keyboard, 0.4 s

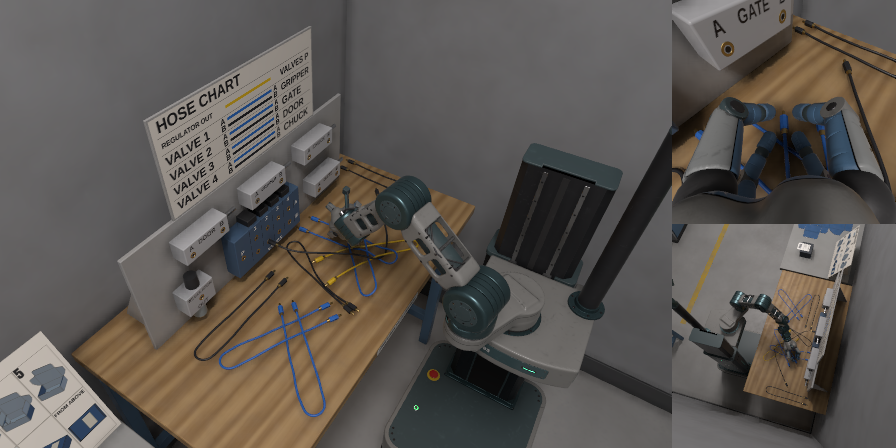R 35 1098 1193, -9 59 80, 75 57 -33, 38, tips 0 -28 158, 29 0 157, 0 29 158, -29 0 157. Base. Camera 1146, 1 69 73, 100 -1 0

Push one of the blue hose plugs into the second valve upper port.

> a2 r16 w20 x1
